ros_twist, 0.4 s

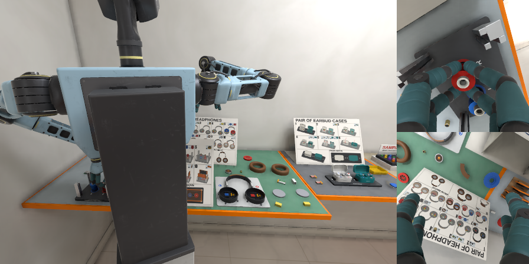R 332 -360 379, 0 0 -100, 0 100 0, 112, tips 19 -66 131, 19 66 131, -19 66 131, -19 -66 131. L 330 174 48, -2 -5 -100, -63 78 -3, 2, tips 20 8 129, 19 -9 130, -19 -8 129, -19 10 130. Base. Camera -522 27 590, 87 -35 -35, -37 -93 0

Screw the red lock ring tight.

right_twist: {linear: {x: 0.000, y: 0.000, z: 0.000}, angular: {x: 0.00, y: 0.00, z: 0.00}}
right_gripper: {position: 0.112}
right_thumb: {thumb_x: 0.000, thumb_y: 0.000, thumb_z: 0.000}
right_index: {index_x: 0.000, index_y: 0.000, index_z: 0.000}
right_middle: {middle_x: 0.000, middle_y: 0.000, middle_z: 0.000}
right_ring: {ring_x: 0.000, ring_y: 0.000, ring_z: 0.000}
left_twist: {linear: {x: 0.000, y: 0.000, z: 0.000}, angular: {x: 0.00, y: 0.00, z: 0.00}}
left_gripper: {position: 0.005}
left_thumb: {thumb_x: -0.001, thumb_y: 0.034, thumb_z: 0.011}
left_index: {index_x: 0.000, index_y: -0.044, index_z: 0.018}
left_middle: {middle_x: 0.000, middle_y: -0.043, middle_z: 0.019}
left_ring: {ring_x: 0.000, ring_y: 0.043, ring_z: 0.020}
cmd_vel: {linear: {x: 0.000, y: 0.000}, angular: {z: 0.000}}
